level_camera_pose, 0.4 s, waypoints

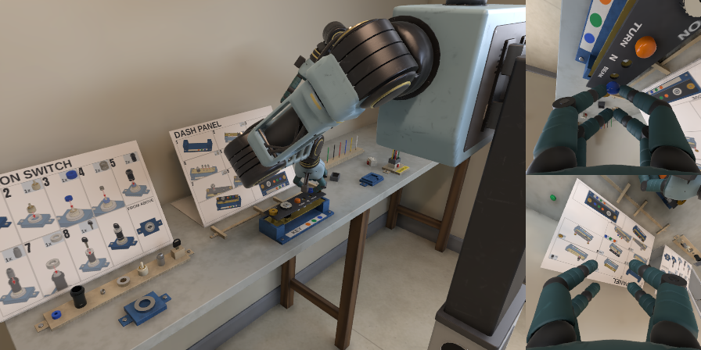R 86 293 1120, -53 84 10, -19 0 -98, 40, tips 19 -28 131, 19 28 131, -19 28 131, -19 -28 131. L 154 530 1034, 16 82 55, -96 0 28, 13, tips 18 14 131, 19 -15 131, -19 -7 128, -19 7 129. Base. Camera 1454, 0 44 90, 100 -1 0
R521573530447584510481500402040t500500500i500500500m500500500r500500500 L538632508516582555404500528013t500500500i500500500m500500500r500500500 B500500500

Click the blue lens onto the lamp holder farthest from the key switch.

R521573530447584510481500402041t500499500i500501500m500500499 L538633508516582555404500528000t500497499i500507498m500497501r500503501
